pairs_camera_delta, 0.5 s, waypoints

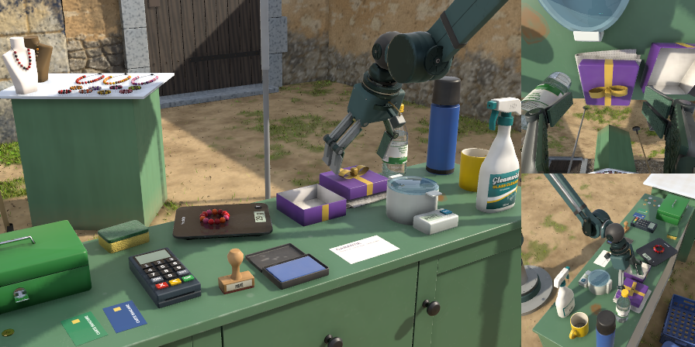R 242 -36 1501, -15 77 62, -87 19 -45, 146. Camera 580, -2 -94 -34

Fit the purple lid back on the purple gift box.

position x=-3 y=+47 z=+25 rotation rx=-0.1 ry=+0.0 rz=-0.1
